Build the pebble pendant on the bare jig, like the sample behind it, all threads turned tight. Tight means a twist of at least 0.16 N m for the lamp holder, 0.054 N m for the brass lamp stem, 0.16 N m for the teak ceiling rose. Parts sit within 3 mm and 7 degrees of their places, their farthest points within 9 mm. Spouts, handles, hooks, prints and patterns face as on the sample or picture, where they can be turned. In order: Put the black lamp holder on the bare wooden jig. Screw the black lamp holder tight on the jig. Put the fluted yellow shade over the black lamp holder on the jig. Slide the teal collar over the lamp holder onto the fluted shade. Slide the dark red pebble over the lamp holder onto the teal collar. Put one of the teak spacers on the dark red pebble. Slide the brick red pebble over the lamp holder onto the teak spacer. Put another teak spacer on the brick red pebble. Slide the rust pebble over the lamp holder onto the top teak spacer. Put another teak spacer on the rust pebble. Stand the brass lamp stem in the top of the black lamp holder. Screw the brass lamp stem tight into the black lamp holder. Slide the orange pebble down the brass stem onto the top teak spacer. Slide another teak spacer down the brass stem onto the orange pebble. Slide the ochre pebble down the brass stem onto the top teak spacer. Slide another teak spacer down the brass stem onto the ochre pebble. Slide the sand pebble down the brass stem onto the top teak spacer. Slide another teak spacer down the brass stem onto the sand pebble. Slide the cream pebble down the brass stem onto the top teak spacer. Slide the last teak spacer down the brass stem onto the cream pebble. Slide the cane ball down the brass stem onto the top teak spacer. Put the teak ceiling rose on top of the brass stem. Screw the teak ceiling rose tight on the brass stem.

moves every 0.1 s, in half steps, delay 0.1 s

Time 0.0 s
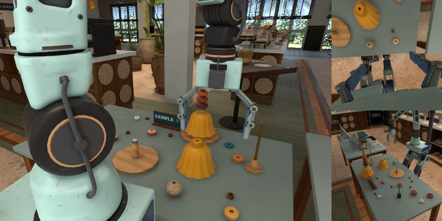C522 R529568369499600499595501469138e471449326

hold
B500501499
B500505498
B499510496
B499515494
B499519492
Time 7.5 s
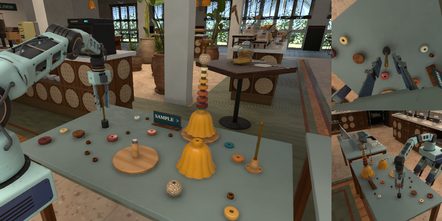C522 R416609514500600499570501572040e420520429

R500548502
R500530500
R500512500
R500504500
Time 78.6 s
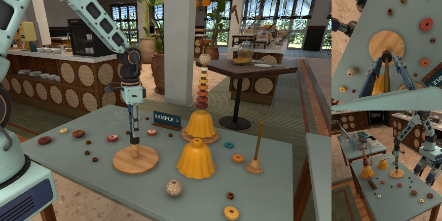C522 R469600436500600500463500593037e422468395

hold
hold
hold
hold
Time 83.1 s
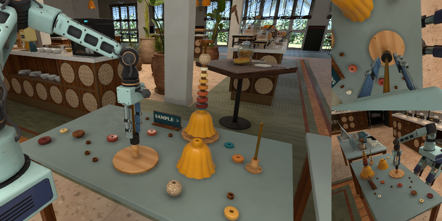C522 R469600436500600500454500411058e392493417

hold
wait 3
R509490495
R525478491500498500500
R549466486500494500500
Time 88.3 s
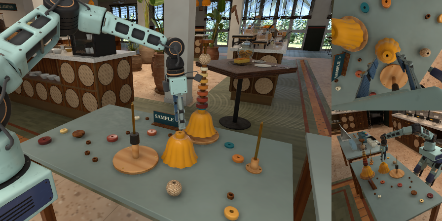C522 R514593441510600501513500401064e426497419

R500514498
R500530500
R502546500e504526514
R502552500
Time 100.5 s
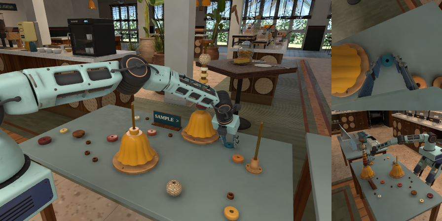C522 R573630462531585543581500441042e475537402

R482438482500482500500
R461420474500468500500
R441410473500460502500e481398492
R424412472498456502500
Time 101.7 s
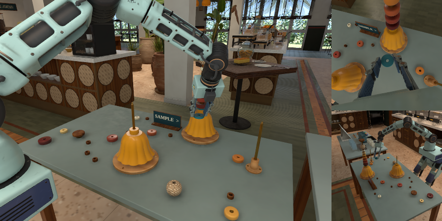C522 R529584448489584553598500520042e458484394

R393442476498456502500
R393446478498456502500
R389452478498456502500
R389456476498458502500
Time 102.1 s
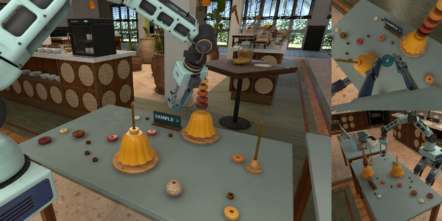C522 R505571443473584547587500550042e447472388

R387462477498460500500e443456476
R385466477498462500500e443458474
R397478477498470502500e450464471
R413488480498476502500e461472474
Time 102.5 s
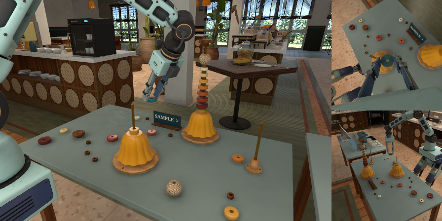C522 R481563438461584537569500572042e435462381

R438496485500484502500
R461498490500490502500
R483500496
hold
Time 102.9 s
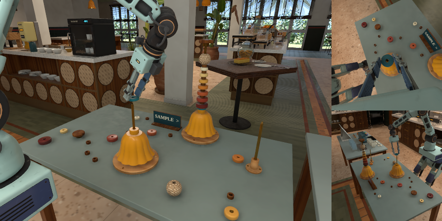C522 R469562435457584533562501579042e431459378

hold
hold
hold
R500508500
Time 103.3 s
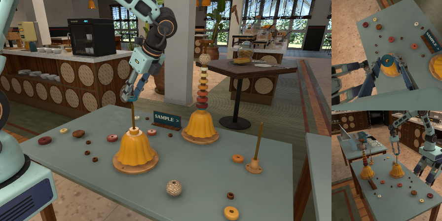C522 R469563435457584533562501579042e431460378

R500516502
R500518502
R500516500
R500514500
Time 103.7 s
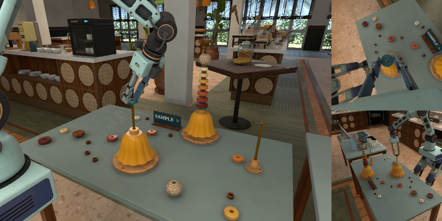C522 R469566436456584533562501579042e432461380

R502516500
R502526500
R500540500
R500564500498500498500
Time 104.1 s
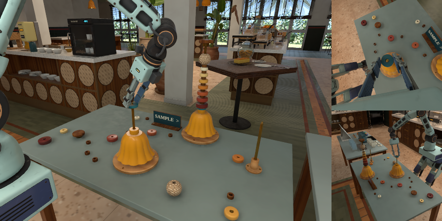C522 R469572436456584533562501579042e434462382

R500586500
R500588498e525536539
R500574498e522534534
R500550498e517522522
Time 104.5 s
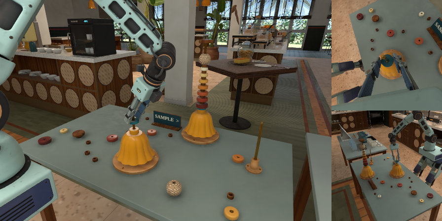C522 R469589436457584532562501579042e440469390

R500530498500500500500e512514513
R500512500
hold
hold
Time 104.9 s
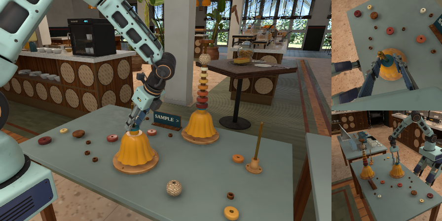C522 R469593436457584533562501579042e441471391

R500500498500500500510
R500500498500500500508
hold
R500500502
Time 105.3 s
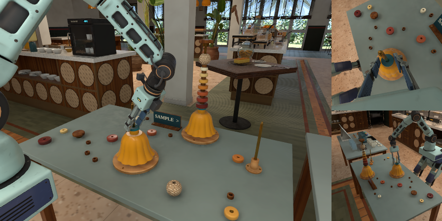C522 R469593435457584533562501579050e441471391

R495496507498500500514
R481492512
R458490523500498498500
R429492532497496494500
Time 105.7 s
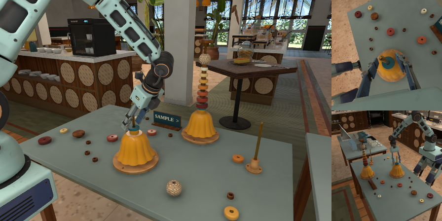C522 R465592438457584532561501579064e438470391

R406498541493492491500
R390506545491490489500e426480506
R384514545490488487500e423486511
R378520546490486485500e423492511
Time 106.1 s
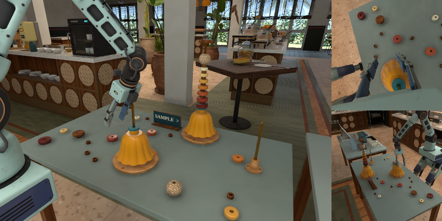C522 R446592446461589525557502582064e428466391

R378522544490486483500e425500513
R380524544492486485500e425506515
R382526542492486485507
R382530540492486483500
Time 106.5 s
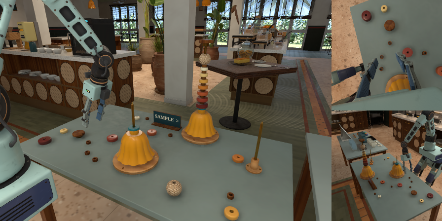C522 R416598456472595513546501589066e407467395

R382532540492486483513
R379532538492486483500e408536524
R379534538494486483504e400544521
R377536536494486483500e400550519
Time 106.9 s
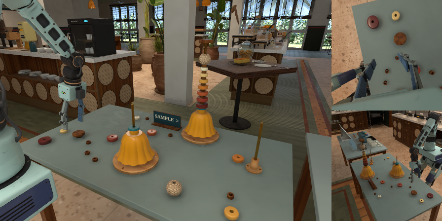C522 R391606464484599505537501593081e387474400

R381538534494486485500e405558517
R381542532496488484500
R390542527498490484500
R404538519499490488500
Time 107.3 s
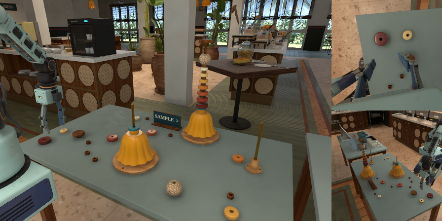C522 R366614471496600500528501596081e367488403

R427532512499494494500
R456522505500498498500
R478512502
R490504501
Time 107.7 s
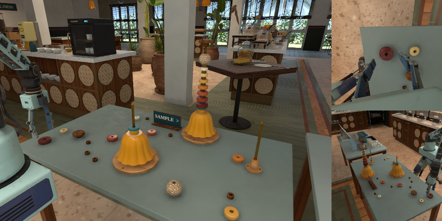C522 R355620473500600499525501597081e360495404

hold
hold
hold
hold
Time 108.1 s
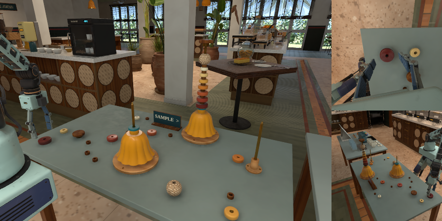C522 R354620473500600499525501597081e360495404

R500512500
R500526500
R500542500e491528511
R500548502e491532513
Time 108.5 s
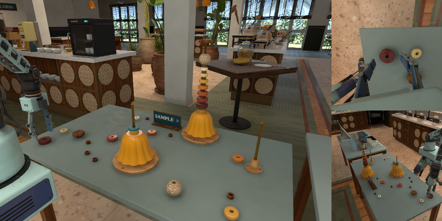C522 R354625473500600499525501597081e360499406

R500538500e495524511
R502524500
R500512500
hold
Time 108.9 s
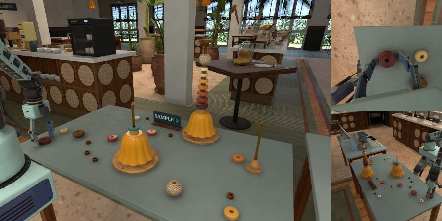C522 R354631473500600499525501597081e359503407

hold
R500498500500500500467
hold
hold
hold
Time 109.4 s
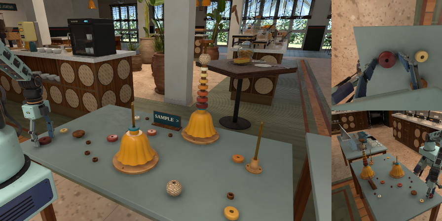C522 R354631473500600499525501597070e359502407

hold
hold
hold
hold
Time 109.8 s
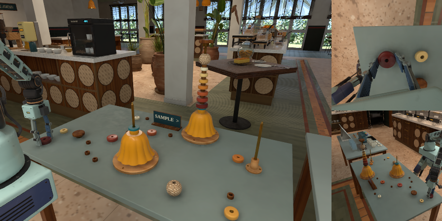C522 R354631473500600499525501597057e359502407

hold
hold
R504484496
R511466493
R532438484500498500500
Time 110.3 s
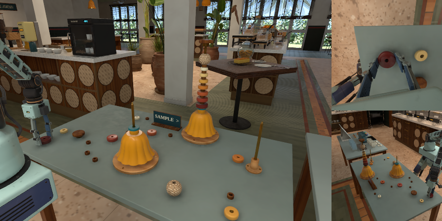C522 R355627472500600499525501597057e360499406

R558422477500496500500
R579414473500496500500e539422469
R591418470498496500500e545428469
R601422468498496498500e553432468
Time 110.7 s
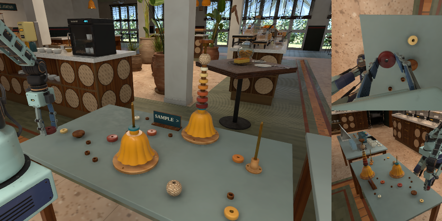C522 R371610467499600500522500597057e368483399

R605426468498496498500e555438470
R605430468498494500500e555444470
R609432468
R609436468498496498500
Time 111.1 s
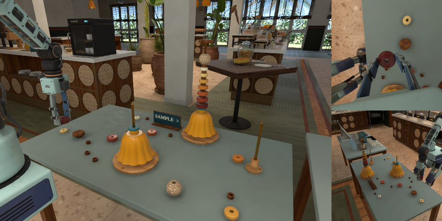C522 R393595460498600500519501598057e381470392

R609438468498496498500
R613438467500496498500
R613440467500496498500e547470469
R613442467500494498500e543476473
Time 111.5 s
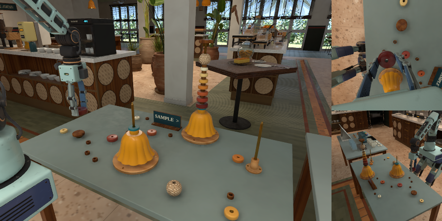C522 R417581453499600500516500599057e393461384

R611446467e544480477
R615448467498496500500e544484481
R613452467498496500500e541490485
R617456465500496498500e539492490
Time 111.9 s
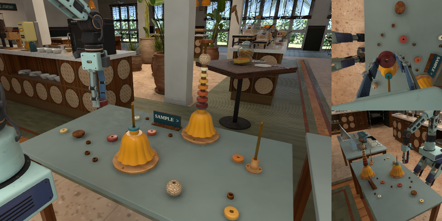C522 R442570445498600499512501599057e403457380

R615460465500496498500e538496494
R605470466e534500502
R587482470500498500500e527504507
R558492479
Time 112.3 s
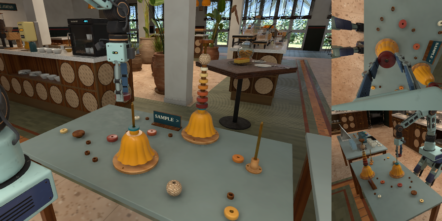C522 R464563438498600499510501600057e410457380

R535500486
R515502494
R506500497500500498500
hold
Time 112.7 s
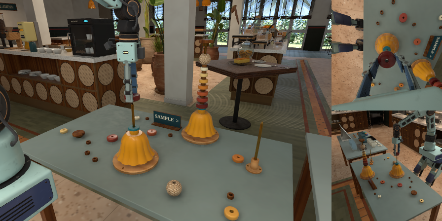C522 R469563436499600499510501600057e412458381

hold
hold
R498508502
R498516502
R500518500
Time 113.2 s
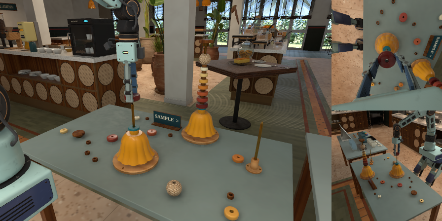C522 R469565436499600499510501600057e412458381

R500516500
R500514500
R500516500
R500522500
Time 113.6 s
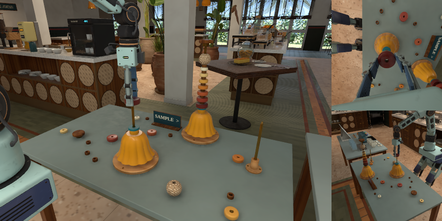C522 R469568436499600499510501600057e412459383

R500534500
R500558500
R502576500
R500580500e509526543
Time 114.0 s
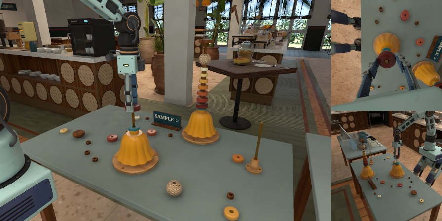C522 R468578436499600499510501600057e414462388

R500566500e506524536
R500546500
R502528500
hold
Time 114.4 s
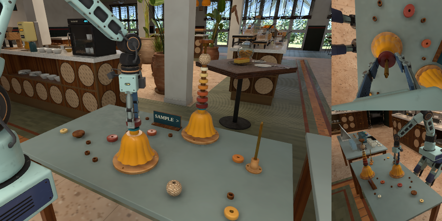C522 R468591436499600499510501600057e415466394

hold
R500500500
hold
R500500500500500500510
R502500500500500500508
hold
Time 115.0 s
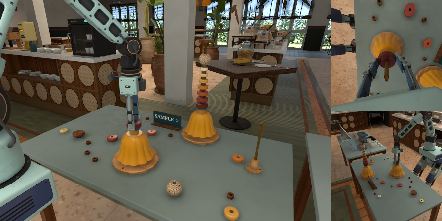C522 R469592436499600499510501600061e416466394

hold
R496500500500500500514
R486500498
R471502493
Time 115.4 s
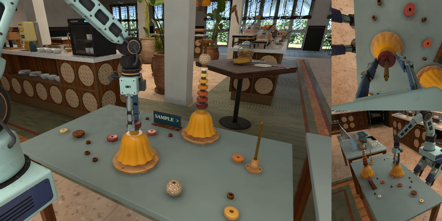C522 R468592436499600499510501600065e415466394

R447518490
R422536489500502500503
R404554491
R398562491500502500466e455510513
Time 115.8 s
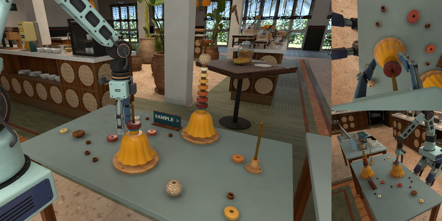C522 R455597434499600499511501599074e409464392

R399570493498504500500e455518525
R403574499
R420570505500502500500
R437562509
